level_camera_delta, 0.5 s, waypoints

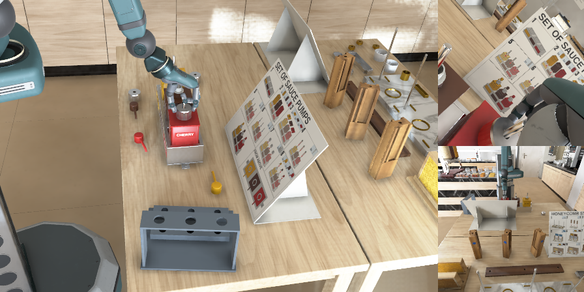R -50 752 1066, 2 100 -8, 98 0 19, 23, tips 16 20 124, 16 73 125, 6 43 72. Base. Camera 1723, 4 64 77, 100 -7 0

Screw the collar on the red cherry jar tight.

R500506500502503501485t501522495i502479495m500500494 B500500500
